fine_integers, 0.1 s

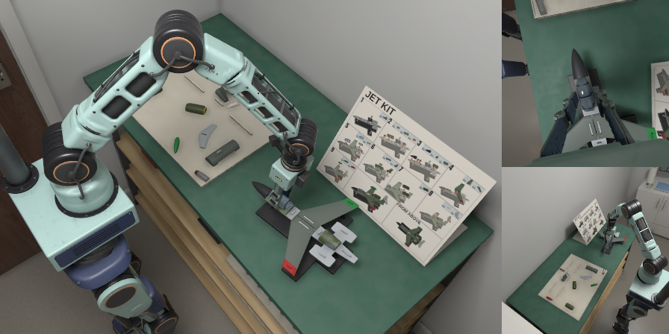R 451 -237 98, -2 14 -99, 99 15 0, 37. Base. Camera -74 -754 1203, 38 47 -80, 78 -62 0
45149,-23720,9829,-19786,-22944,-1390,3687,0,0,0

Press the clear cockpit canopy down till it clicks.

45148,-23720,10729,-19849,-23017,-1266,3683,0,1,0
